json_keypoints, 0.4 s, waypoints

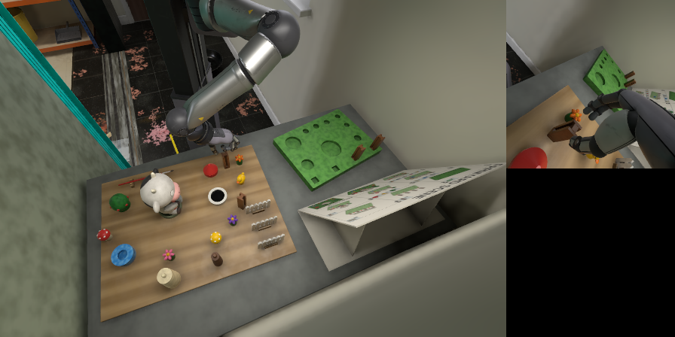R 147 -424 105, 0 0 -100, 84 54 0, 36, tips 13 15 105, 20 63 105, 6 64 105, -8 34 55. Base. Camera 309 -852 702, -8 53 -84, 99 17 1
{"arm": {"points": [146.7, -423.5, 225.1, 123.5, -438.9, 105.1, 170.3, -408.5, 105.2], "thumb": [12.7, 15.2, 104.7], "index": [20.0, 63.3, 105.3], "middle": [5.5, 63.8, 105.0], "ring": [-8.2, 33.5, 55.2]}, "base": [0.0, 0.0, 0.000]}

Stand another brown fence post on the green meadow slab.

{"arm": {"points": [147.1, -424.0, 194.3, 123.3, -437.9, 74.3, 171.3, -409.7, 74.4], "thumb": [12.8, 14.5, 104.7], "index": [19.9, 63.1, 105.3], "middle": [5.5, 64.2, 105.0], "ring": [-8.2, 33.6, 54.9]}}
